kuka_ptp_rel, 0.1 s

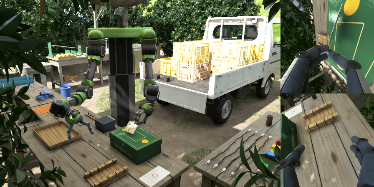R joints 26 35 63 65 -100 47, 730 -349 971, 60 31 -73, 27 -95 -18, 109, tips 0 -63 146, 12 62 147, -12 62 147. L joints -11 28 86 9 -100 -49, 691 -5 1003, 43 -71 -56, -21 53 -82, 0, tips 0 8 145, 12 -5 146, -12 -4 146. Torso joints 656. Base. Camera 1903 -240 1590, -93 20 -30, 21 98 -1

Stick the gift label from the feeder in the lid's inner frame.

R: PTP_REL {A1 0.02, A2 -0.03, A3 0.06, A4 0.02, A5 -0.03, A6 0.02}
R: GRIP(109.2)
L: PTP_REL {A1 -0.21, A2 -0.16, A3 -1.23, A4 -1.17, A5 1.53, A6 -0.40}
